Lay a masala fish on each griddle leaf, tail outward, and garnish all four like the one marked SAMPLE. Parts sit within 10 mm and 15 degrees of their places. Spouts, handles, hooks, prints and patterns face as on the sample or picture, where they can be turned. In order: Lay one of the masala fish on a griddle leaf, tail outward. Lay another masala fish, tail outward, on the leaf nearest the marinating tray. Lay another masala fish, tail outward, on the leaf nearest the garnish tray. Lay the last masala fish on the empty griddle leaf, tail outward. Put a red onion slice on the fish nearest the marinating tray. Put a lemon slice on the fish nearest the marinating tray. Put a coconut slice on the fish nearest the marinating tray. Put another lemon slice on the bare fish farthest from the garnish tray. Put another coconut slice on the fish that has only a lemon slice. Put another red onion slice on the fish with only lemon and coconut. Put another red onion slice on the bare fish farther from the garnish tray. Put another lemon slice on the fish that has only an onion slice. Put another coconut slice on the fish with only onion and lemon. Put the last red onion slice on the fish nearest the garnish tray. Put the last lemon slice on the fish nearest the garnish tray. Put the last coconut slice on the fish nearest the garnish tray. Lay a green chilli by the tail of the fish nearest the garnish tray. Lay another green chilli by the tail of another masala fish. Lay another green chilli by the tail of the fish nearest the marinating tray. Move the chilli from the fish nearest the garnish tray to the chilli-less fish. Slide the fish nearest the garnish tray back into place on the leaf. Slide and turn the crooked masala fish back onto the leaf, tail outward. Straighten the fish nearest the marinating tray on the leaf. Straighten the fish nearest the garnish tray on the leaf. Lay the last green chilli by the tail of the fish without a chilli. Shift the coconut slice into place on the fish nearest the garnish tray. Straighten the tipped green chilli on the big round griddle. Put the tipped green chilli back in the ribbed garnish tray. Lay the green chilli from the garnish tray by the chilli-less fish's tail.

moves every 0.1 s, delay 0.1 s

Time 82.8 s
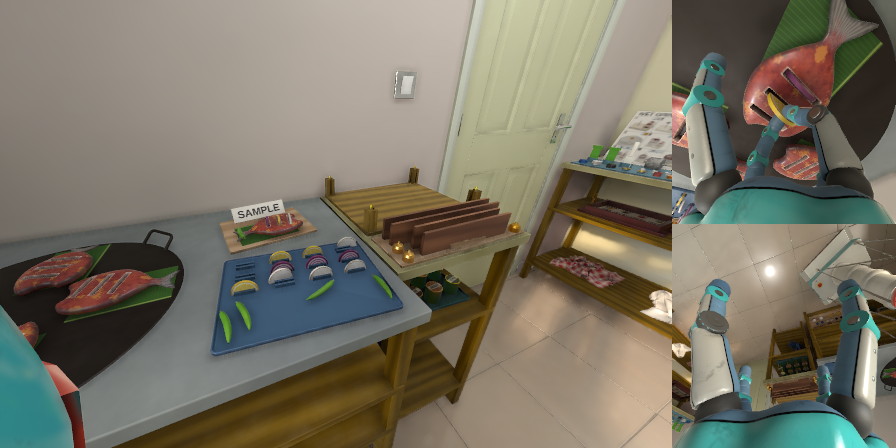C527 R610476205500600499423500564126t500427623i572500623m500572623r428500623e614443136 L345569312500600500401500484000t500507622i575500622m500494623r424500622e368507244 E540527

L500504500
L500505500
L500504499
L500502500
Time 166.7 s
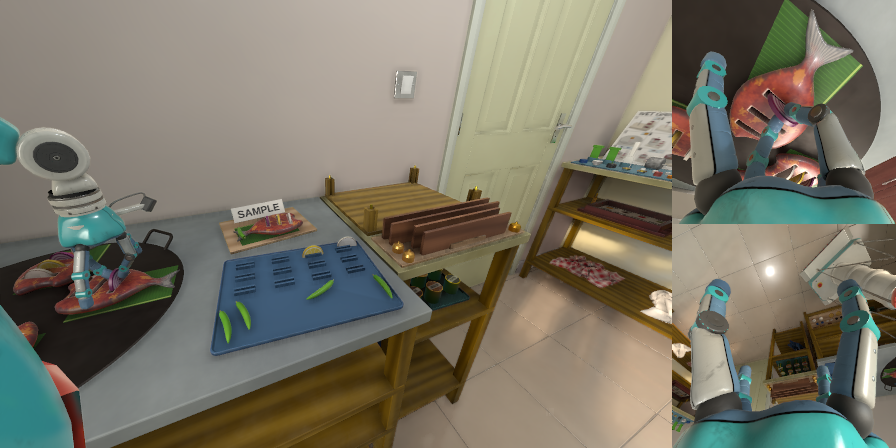C527 R610475205500600499423500564126t500427623i572500623m500572623r428500623e614443136 L401567337500600500599500517007t500511623i576500622m500491624r425500622e365476287 E540527

L532482510500515500500t500505500i512500493r488500494
L542490514500519500500i514500491r485500492
L544496516500520500500i512500491m500497500r487500491e522493539
Re499498499 L544497516500521500500i509500493r491500493e522505534
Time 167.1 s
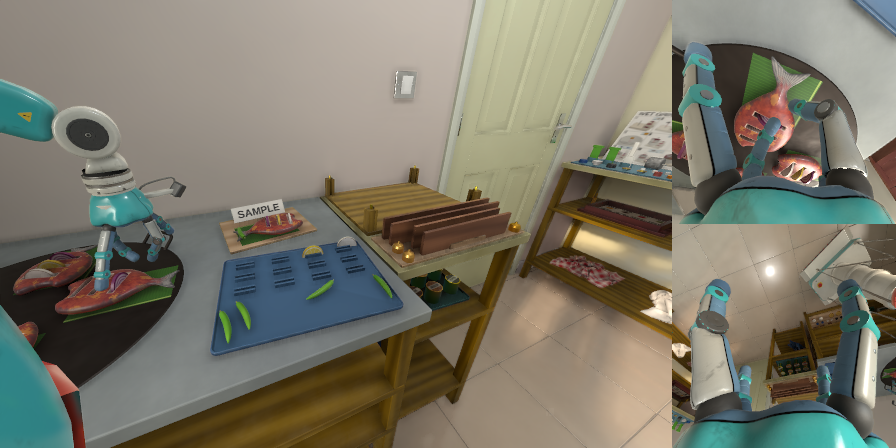C527 R610476205500600499423500564126t500427623i572500623m500572623r428500623e613443136 L416563341500600500600500495018t500516623i587500615m500485624r412500615e369474295 E540527

L544497515500521500500i507500495r493500495e517532522
L546499515500521499500e517550516
L550499517500523499500e527548522
L557498520500526500500i501500499
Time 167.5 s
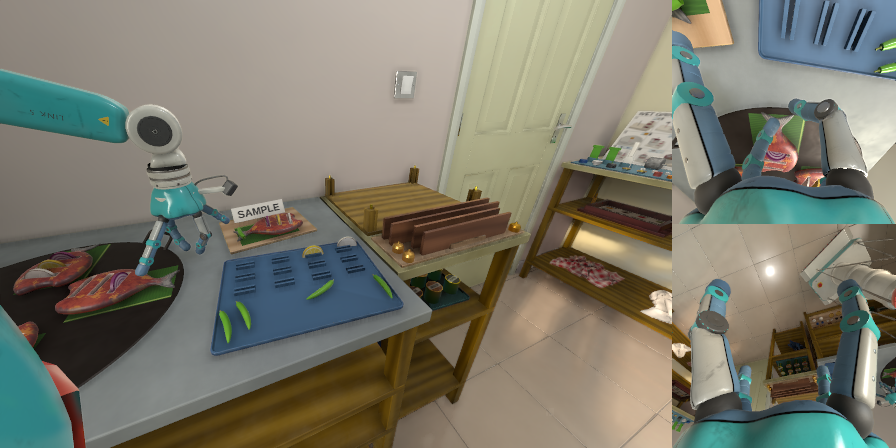C527 R610475205500600499423500564126t500427623i572500623m500572623r428500623e613443136 L439563349500600500591500458019t500516624i596500609m500484623r405500610e382490310 E540527

L562498522500528500500r499500499
L564498522500529499500r498500498
L563497521500529499500
L563497521500529499500
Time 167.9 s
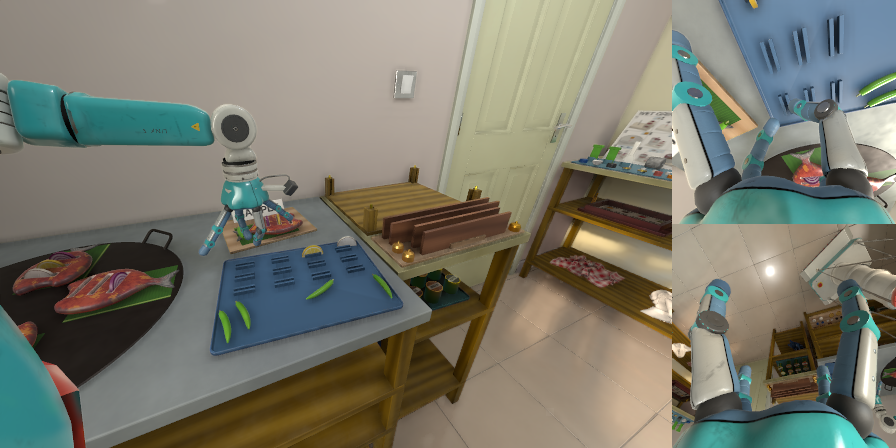C527 R610475205500600499423500564126t500427623i572500623m500572623r428500623e613443136 L463563358500600499568499427019t500516624i596500608m500484623r405500610e397499320 E540527

L557500519501527500500
L547503516501522500500
L533506511500516499500
L517509506501511499500
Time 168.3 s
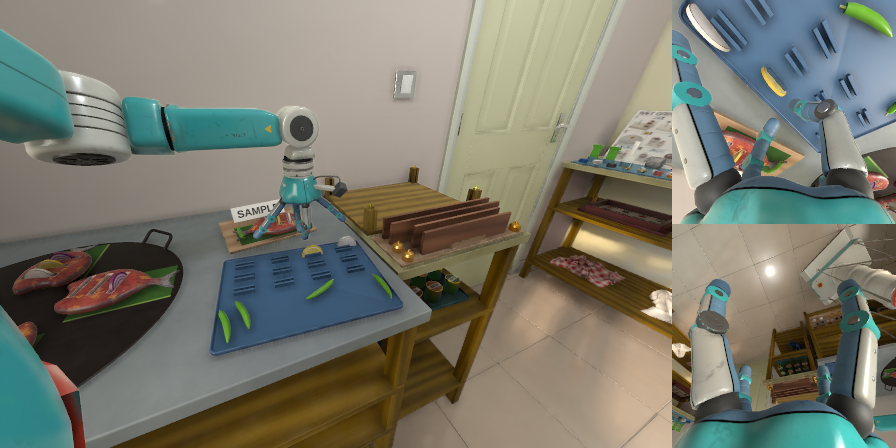C527 R610475205500600499423500564126t500427623i572500623m500572623r428500623e613443136 L486564365500600499537500407019t500516624i596500608m500484623r405500610e421505330 E540527

L506508502501506499500
hold
L499499500500500500500
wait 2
L500508499t500494500m500506500e502507497
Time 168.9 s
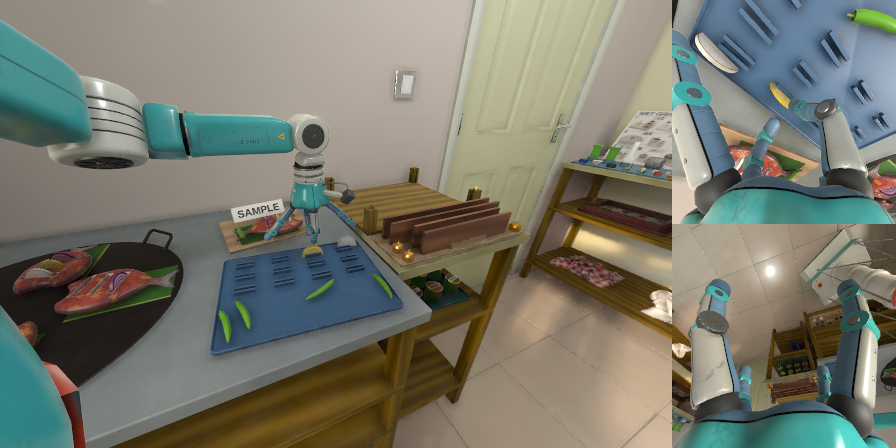C527 R610475205500600499423500564126t500427623i572500623m500572623r428500623e613443136 L489567367500600500529500404019t500516624i596500608m500484623r405500610e426506330 E540527

L500516499500501500500e503511495
L500517500t500494500
L499514500t500494499m500506499
L499508499t500494500m500506500
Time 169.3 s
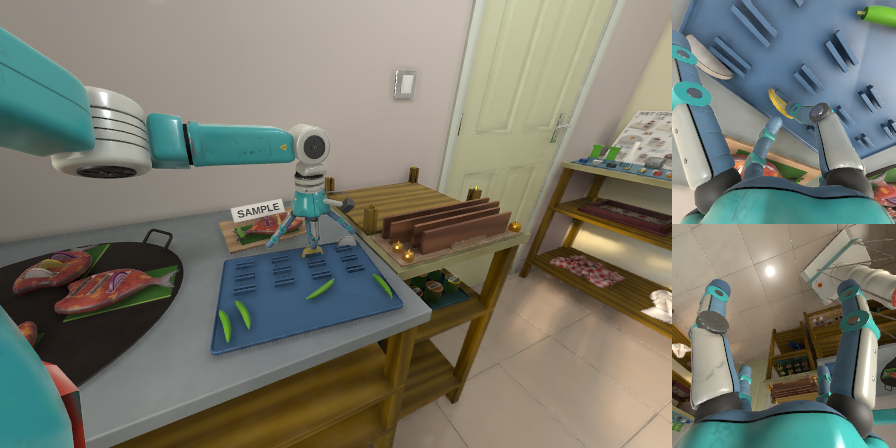C527 R610475205500600499423500564126t500427623i572500623m500572623r428500623e613443136 L489572367500600500528500404009t500510624i596500608m500489624r405500610e428509329 E540527

Lt500495500m500506500
Lt500499499m500502499
L500498500t500496497i498500502m500507495r499500499
L500491500t500493494i495500504m500512491r502500501
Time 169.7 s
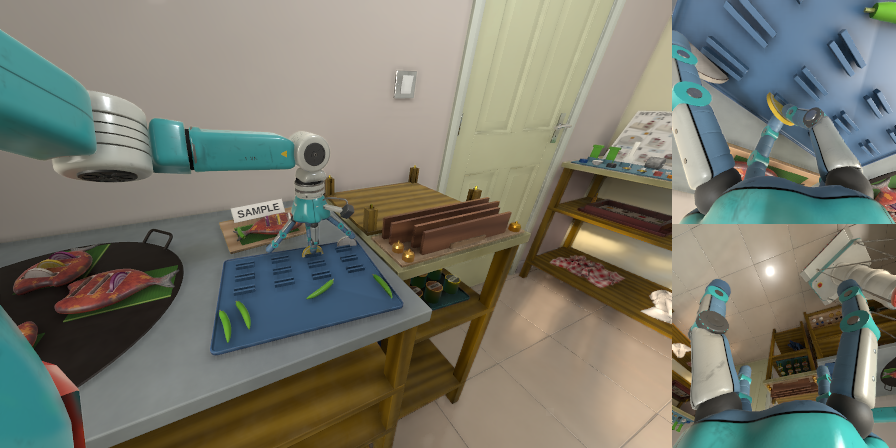C527 R610475205500600499423500564126t500427623i572500623m500572623r428500623e613443136 L489574367500600500528500404002t500507624i596500608m500491625r405500610e428510329 E540527

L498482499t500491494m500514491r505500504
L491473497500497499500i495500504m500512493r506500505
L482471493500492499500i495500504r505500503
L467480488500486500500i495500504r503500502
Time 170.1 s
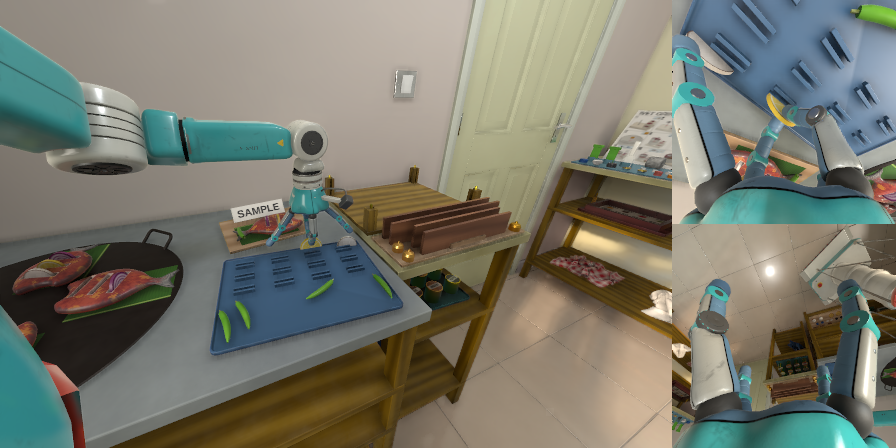C527 R610475205500600499423500564126t500427623i572500623m500572623r428500623e613443136 L486566366501600500532500405000t500506622i591500613m500493622r412500616e422505329 E540527

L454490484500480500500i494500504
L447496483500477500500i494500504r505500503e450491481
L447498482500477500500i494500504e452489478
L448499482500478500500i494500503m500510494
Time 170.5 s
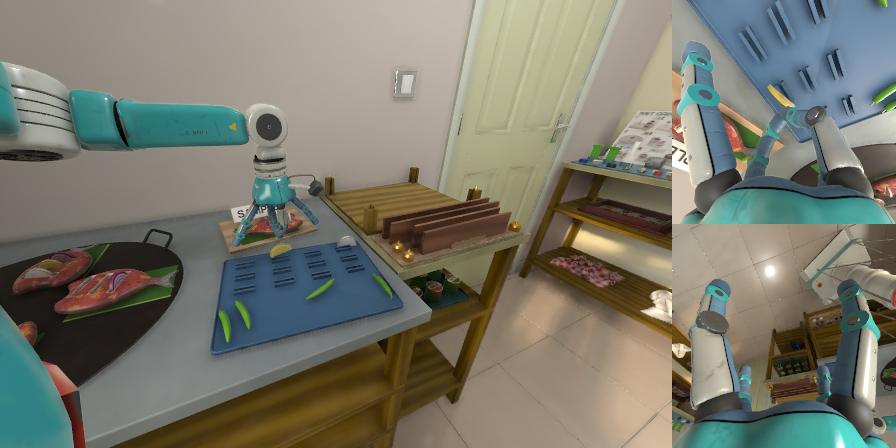C527 R610475205500600499423500564126t500427623i572500623m500572623r428500623e613443136 L469562360500600500555500417000t500504621i586500617m500495621r415500617e406502324 E540527

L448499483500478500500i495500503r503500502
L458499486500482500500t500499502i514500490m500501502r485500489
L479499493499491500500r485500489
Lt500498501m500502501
